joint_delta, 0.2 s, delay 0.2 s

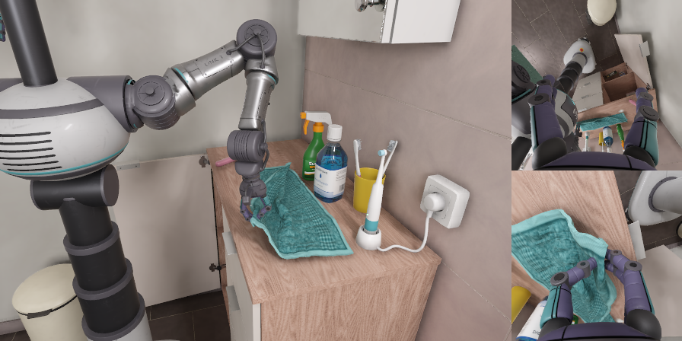R joints 142 53 -91 142 -65 45 -108, -40 -377 899, 2 -11 -99, 19 98 -10, 1, tips 0 -3 92, 8 8 98, -8 11 96. L joints 162 32 56 83 145 109 22, 261 170 1263, 0 0 -100, 94 -34 0, 83, tips 0 50 96, 8 -49 97, -8 -49 97. Torso joints 362. Camera -618 -322 1290, 90 -8 -43, -10 -100 -1

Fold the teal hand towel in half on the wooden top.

R503483476475443498541499t500509496i500483492m500488495
